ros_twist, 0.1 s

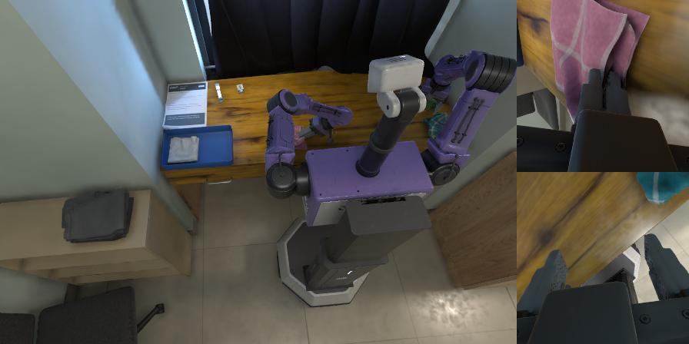R 438 -409 168, 0 -1 -100, -57 -82 1, 84. L 449 96 24, 7 74 -67, -7 -67 -74, 8. Base. Camera -342 318 1179, 47 0 -88, -8 -100 -4

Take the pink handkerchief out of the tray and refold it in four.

right_twist: {linear: {x: 0.000, y: 0.000, z: 0.000}, angular: {x: 0.00, y: 0.00, z: 0.00}}
right_gripper: {position: 0.084}
left_twist: {linear: {x: -0.005, y: -0.028, z: -0.007}, angular: {x: 0.00, y: 0.00, z: 0.00}}
left_gripper: {position: 0.006}
cmd_vel: {linear: {x: 0.000, y: 0.000}, angular: {z: 0.00}}
